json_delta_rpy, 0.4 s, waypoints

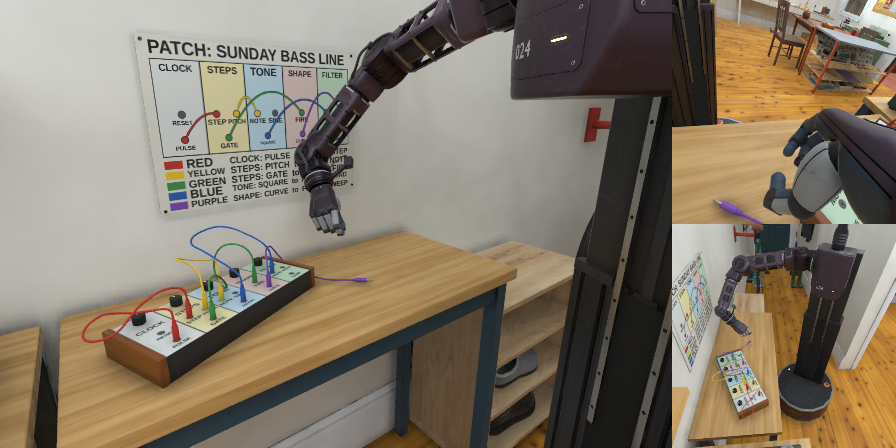R 293 -378 124, -39 7 -92, 17 99 0, 11, tips 14 23 91, 14 56 92, 5 37 62, -8 34 55, -18 33 50. Base. Camera 365 401 378, -7 -96 -28, -100 8 -2

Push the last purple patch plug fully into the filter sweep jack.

{"arm": {"position": {"x": -13.9, "y": -17.5, "z": 0.7}, "rotation": {"roll": 1.0, "pitch": 5.0, "yaw": 0.9}, "thumb": {"thumb_x": -0.1, "thumb_y": -1.0, "thumb_z": -0.1}, "index": {"index_x": -0.2, "index_y": -0.2, "index_z": 0.0}, "middle": {"middle_x": 0.0, "middle_y": 0.1, "middle_z": 0.2}, "ring": {"ring_x": 0.0, "ring_y": 0.2, "ring_z": 0.1}, "little": {"little_x": 0.1, "little_y": 0.1, "little_z": 0.0}}, "base": {"forward": 0.1, "left": 0.1, "turn_left": 0.0}}
